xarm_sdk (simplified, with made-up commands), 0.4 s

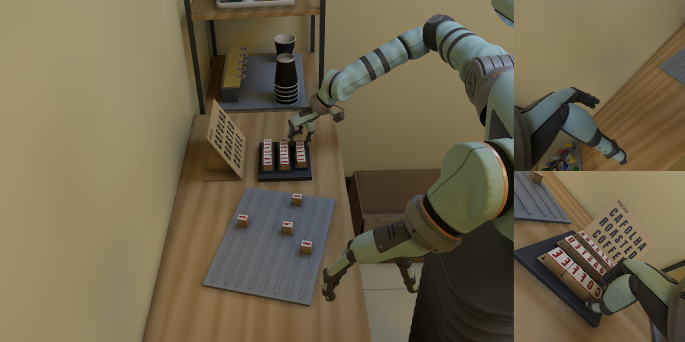R 450 -485 38, 4 1 -100, 100 0 4, 12, tips 12 22 104, 13 56 106, 5 38 53. L 392 324 392, 0 0 -100, -100 0 0, 81, tips 13 10 103, 18 -89 104, 3 -89 105. Base. Camera 491 738 903, 6 -78 -62, -100 -3 -6
right.set_servo_cartesian([450.1, -484.6, 38.2, 177.8, -0.7, 89.8])
right.set_gripper_position(129)
right.move_thumb(12.2, 21.9, 104.4)
right.move_index(12.6, 55.9, 105.5)
right.move_middle(5.4, 37.6, 53.0)
left.set_servo_cartesian([391.8, 323.7, 391.7, 179.9, 0.0, -90.0])
left.set_gripper_position(850)
left.move_thumb(12.7, 10.3, 103.3)
left.move_index(17.8, -89.0, 104.3)
left.move_middle(3.4, -89.5, 105.3)
base.move(0.0, 0.0, 0.0)

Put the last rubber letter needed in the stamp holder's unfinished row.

right.set_servo_cartesian([449.7, -484.9, 43.1, 177.8, -0.8, 89.8])
right.set_gripper_position(175)
right.move_thumb(12.2, 19.3, 104.4)
right.move_index(12.6, 59.5, 105.5)
right.move_middle(5.5, 35.8, 60.3)
left.set_servo_cartesian([391.7, 323.7, 391.6, 180.0, -0.1, -90.0])
base.move(0.0, 0.1, 0.0)
